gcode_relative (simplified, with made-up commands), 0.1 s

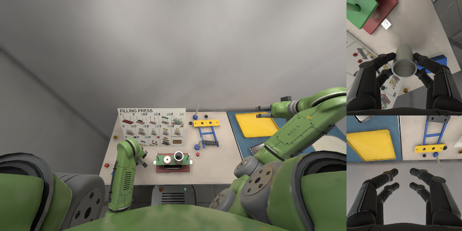R 439 -460 1197, 50 0 -87, 0 100 0, 24, tips 18 -20 147, 18 20 147, -18 20 146, -18 -20 147. L 285 212 942, 9 10 -99, -75 66 0, 35, tips 19 25 146, 18 -25 146, -18 -24 146, -18 24 146. Base. Camera 102 -1 1672, 56 0 -83, -1 -100 0

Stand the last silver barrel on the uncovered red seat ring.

T1 G91 G1 X-0.3 Y0.0 Z0.1 A0.0 B0.0 C0.0 S24.5
T2 G91 G1 X11.0 Y-11.0 Z9.5 A0.1 B0.1 C-7.3 S19.5
T2 M100 (thumb) -0.6 -2.9 -1.1
T2 M100 (index) 0.0 2.9 -2.0
T2 M100 (middle) 0.0 3.0 -1.0
T2 M100 (ring) 0.0 -2.0 -1.0
